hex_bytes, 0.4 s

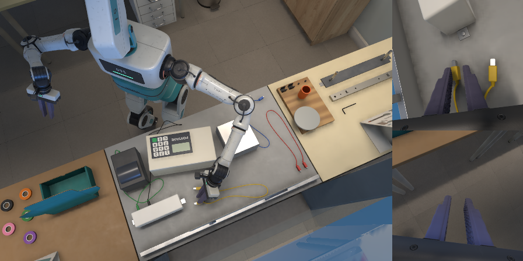R -747 1248 538, -26 90 -35, -95 -18 25, 24. L -3 1418 149, -35 86 -37, -19 32 93, 20. Base. Camera 1458, -1 94 34, 100 1 0

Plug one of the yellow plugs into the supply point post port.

800800800800800800CFC7CD81B87D800800800D7F800800800
